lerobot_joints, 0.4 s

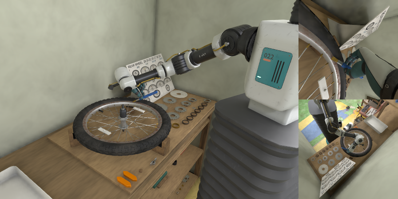R joints -9 60 71 34 -112 94, 132 -669 919, -47 31 -83, -55 -84 1, 8, tips 14 34 124, 22 56 126, 6 57 125, -10 42 56, -22 42 51. Torso joints 444. Base. Camera 706 317 1477, -48 -75 -45, -85 52 4
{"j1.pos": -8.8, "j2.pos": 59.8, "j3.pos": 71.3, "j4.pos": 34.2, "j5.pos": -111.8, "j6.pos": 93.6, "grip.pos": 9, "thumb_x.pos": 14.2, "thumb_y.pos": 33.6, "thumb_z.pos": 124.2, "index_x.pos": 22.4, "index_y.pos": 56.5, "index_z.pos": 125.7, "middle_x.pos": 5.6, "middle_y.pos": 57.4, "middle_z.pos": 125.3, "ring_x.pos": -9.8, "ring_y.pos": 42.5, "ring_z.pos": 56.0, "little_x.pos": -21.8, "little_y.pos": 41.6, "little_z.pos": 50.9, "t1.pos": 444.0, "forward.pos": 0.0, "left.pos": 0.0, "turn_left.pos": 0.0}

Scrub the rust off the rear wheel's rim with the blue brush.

{"j1.pos": -29.9, "j2.pos": 76.4, "j3.pos": 85.3, "j4.pos": 69.7, "j5.pos": -107.0, "j6.pos": 120.4, "grip.pos": 0, "thumb_x.pos": 16.3, "thumb_y.pos": 55.6, "thumb_z.pos": 116.2, "index_x.pos": 20.7, "index_y.pos": 43.4, "index_z.pos": 120.6, "middle_x.pos": 5.6, "middle_y.pos": 47.4, "middle_z.pos": 120.0, "ring_x.pos": -9.9, "ring_y.pos": 42.6, "ring_z.pos": 55.8, "little_x.pos": -21.0, "little_y.pos": 40.8, "little_z.pos": 51.6, "t1.pos": 444.0, "forward.pos": 0.0, "left.pos": 0.0, "turn_left.pos": 0.0}
